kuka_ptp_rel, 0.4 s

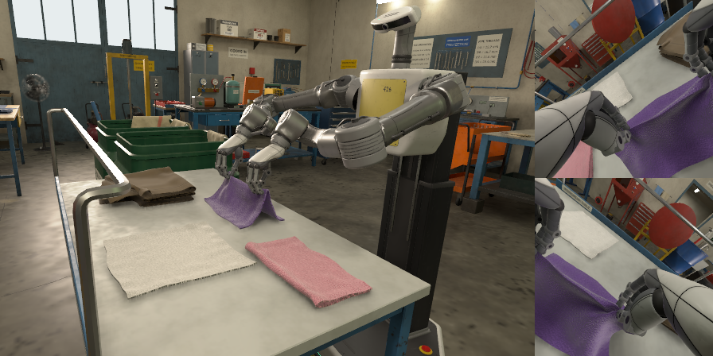R joints 51 64 -67 128 36 -69 72, 592 -210 906, -3 -1 -100, 99 17 -3, 1, tips 19 49 130, 27 67 135, 6 65 135, -11 60 131. L joints 69 30 -82 120 37 -100 112, 558 -16 906, -3 -1 -100, -99 -16 3, 0, tips 19 -51 130, 21 -66 136, 6 -62 135, -11 -58 132. Torso joints 719. Base. Camera 977 976 1236, -40 -88 -26, -92 40 4

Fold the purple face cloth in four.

R: PTP_REL {A1 4.76, A2 1.18, A3 1.65, A4 2.42, A5 9.72, A6 -4.65, A7 -0.93}
R: GRIP(0.0)
L: PTP_REL {A1 2.50, A2 1.83, A3 4.26, A4 2.82, A5 8.26, A6 -1.44, A7 -0.42}
